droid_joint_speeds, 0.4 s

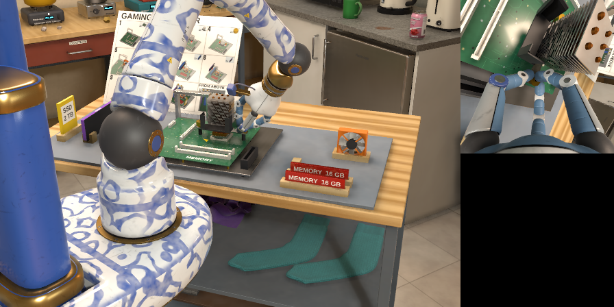R joints -15 34 -22 106 59 63 -70, 512 132 74, 1 61 -79, 90 35 27, 9, tips 0 -15 145, 6 0 143, -11 12 146. Torso joints 568. Base. Camera -520 -762 638, 67 61 -43, 67 -74 -2

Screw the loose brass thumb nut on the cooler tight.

[0.01, -0.01, 0.00, 0.00, 0.00, 0.02, 0.00, 0.88, 0.000, -0.029, 0.009, 0.021, 0.002, 0.003, -0.029, 0.030, 0.015, 0.000, 0.000, 0.000, 0.000]
